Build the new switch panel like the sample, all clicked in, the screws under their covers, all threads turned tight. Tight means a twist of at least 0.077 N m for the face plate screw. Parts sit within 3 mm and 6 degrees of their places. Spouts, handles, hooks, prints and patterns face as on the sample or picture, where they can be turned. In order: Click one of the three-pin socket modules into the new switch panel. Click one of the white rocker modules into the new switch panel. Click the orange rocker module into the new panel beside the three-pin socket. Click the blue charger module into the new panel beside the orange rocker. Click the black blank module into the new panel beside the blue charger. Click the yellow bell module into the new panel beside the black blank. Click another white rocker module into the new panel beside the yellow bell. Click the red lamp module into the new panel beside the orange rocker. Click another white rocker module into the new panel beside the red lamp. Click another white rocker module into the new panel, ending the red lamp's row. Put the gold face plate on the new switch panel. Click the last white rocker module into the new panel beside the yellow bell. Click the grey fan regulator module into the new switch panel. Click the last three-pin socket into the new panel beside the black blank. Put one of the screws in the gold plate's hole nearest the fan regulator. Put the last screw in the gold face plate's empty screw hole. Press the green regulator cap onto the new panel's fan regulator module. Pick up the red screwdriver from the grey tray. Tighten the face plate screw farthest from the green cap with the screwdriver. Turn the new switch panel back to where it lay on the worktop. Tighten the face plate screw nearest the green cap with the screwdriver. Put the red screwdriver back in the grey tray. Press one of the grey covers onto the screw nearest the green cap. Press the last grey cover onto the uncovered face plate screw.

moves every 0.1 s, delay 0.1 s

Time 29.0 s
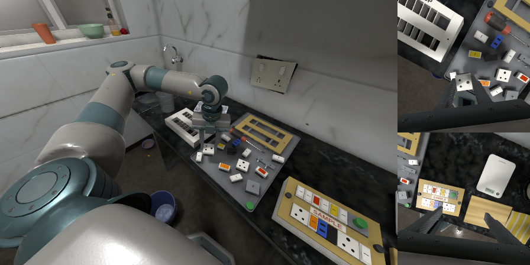C545 R632578259500600500584500445128e656541184 L509613343500600500599500490045e431551373

L458496557500477500500e445500483
L457498558501477500500e450501482
L457500558501477501500
L457500559501477501500
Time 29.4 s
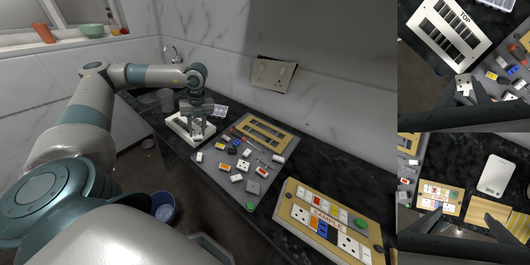C545 R632578259500600500584500445128e657540183 L496612362500600499599500516045e413550367

L458499558501477501500
L458499558501477500500
L458499558501477500500
L458500558501477500500
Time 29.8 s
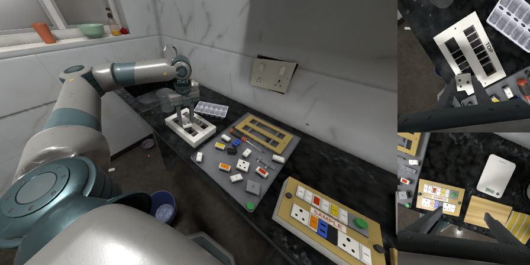C545 R632578259500600500584500445128e657540183 L484612379500600499592501538045e401551362

L459501557501477500500e487500492
L465507549501479500500e492500495
L472511539501482501500
L483511523501488501500
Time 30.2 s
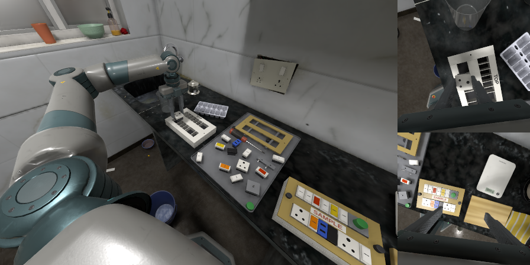C545 R632578259500600500584500445128e657540183 L469614399500600499578500563045e395552358

hold
L498501503
hold
hold
hold
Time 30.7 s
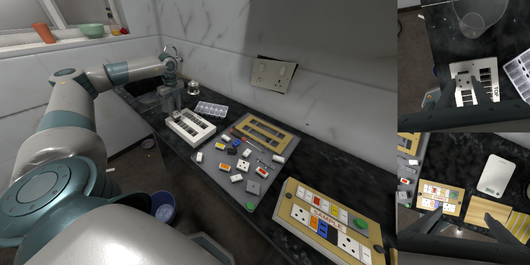C545 R632578259500600500584500445128e657540183 L466616404500600500572501569045e395552358

hold
hold
L501499498
hold
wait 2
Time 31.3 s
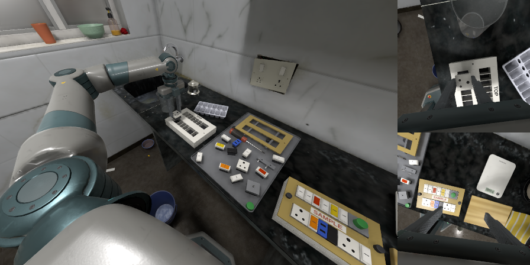C545 R632578259500600500584500445128e657540183 L466616404500600500572501569045e395552358

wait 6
L499504499501499499500
L498509500
L498514500
L499516499
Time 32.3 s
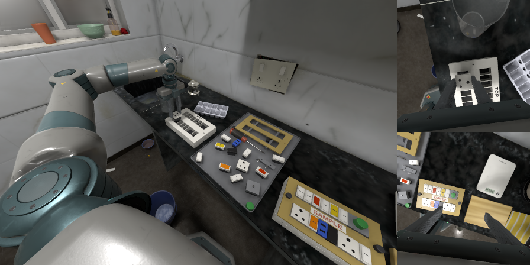C545 R632578259500600500584500445128e657540183 L466618404500600500572500570045e394553358

L499517499
L500518499
L499513499
hold
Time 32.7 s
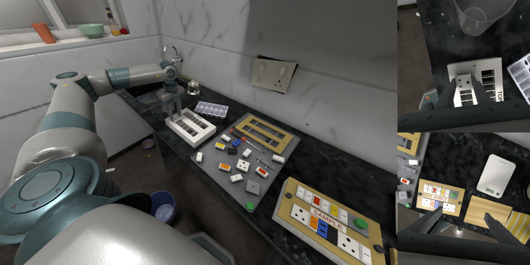C545 R632578259500600500584500445128e657540183 L466624404500600500572500570045e394555358

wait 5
L499500499
hold
hold
hold
L499499499
hold
L499499499500500500512
hold
